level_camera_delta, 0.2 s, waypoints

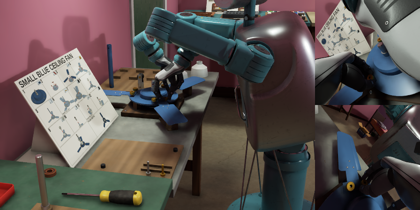R 47 540 1610, 0 100 0, 100 0 0, 13, tips 15 32 124, 24 60 125, 6 60 125. L 20 540 1494, 0 100 0, 95 0 31, 12, tips 15 -33 124, 24 -60 126, 6 -60 124. Base. Camera 616, -1 36 93, 100 2 0

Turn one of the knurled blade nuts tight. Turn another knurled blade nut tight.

R500500500500523500487t503526489i498490496m500490495 L500500499500523500488t502482493i498511496m500507497 B500500500
